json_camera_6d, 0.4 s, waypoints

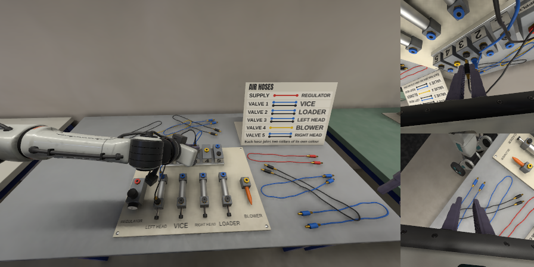R 459 145 313, -29 80 52, -51 -59 62, 27. L -24 58 519, 33 7 94, -89 -32 34, 13. Base. Head -1 44. Camera 516, 0 -72 -69
{"right": {"position": [0.459, 0.145, 0.313], "rotation": [-0.806, 0.087, -0.585, -0.514, -0.592, 0.620], "gripper": 0.027}, "left": {"position": [-0.024, 0.058, 0.519], "rotation": [-0.325, 0.945, 0.040, -0.886, -0.319, 0.337], "gripper": 0.013}, "base": [0.000, 0.000, 0.000], "head": [-0.015, 0.763]}

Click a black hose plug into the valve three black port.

{"right": {"position": [0.459, 0.145, 0.312], "rotation": [-0.806, 0.087, -0.585, -0.514, -0.593, 0.620], "gripper": 0.027}, "left": {"position": [-0.025, 0.062, 0.523], "rotation": [-0.328, 0.944, 0.038, -0.886, -0.322, 0.334], "gripper": 0.000}, "base": [0.000, 0.000, 0.000], "head": [-0.015, 0.763]}
